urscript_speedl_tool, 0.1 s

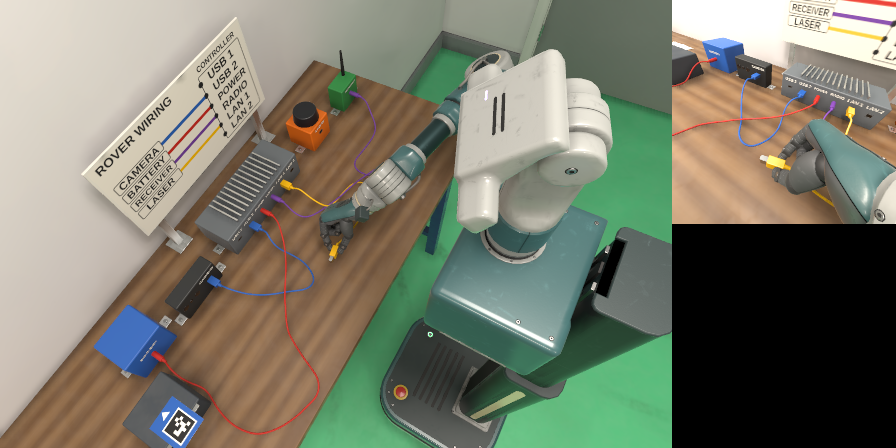R -101 931 439, -14 88 -46, -93 5 37, 3, tips 16 33 125, 16 58 126, 7 45 63, -10 41 57, -21 41 51. Base. Camera 1804, -9 88 47, 99 11 0

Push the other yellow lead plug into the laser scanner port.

speedl(in_tool([-0.113, 0.021, -0.136, 0.23, 0.24, 0.96]), a=5)
rq_move(254)
set_thumb([0.008, 0.025, -0.008])
set_index([0.009, -0.017, -0.007])
set_middle([0.000, 0.000, 0.000])
set_ring([0.000, 0.000, 0.000])
set_little([0.000, 0.000, 0.000])
set_base([0.000, 0.000, 0.00])
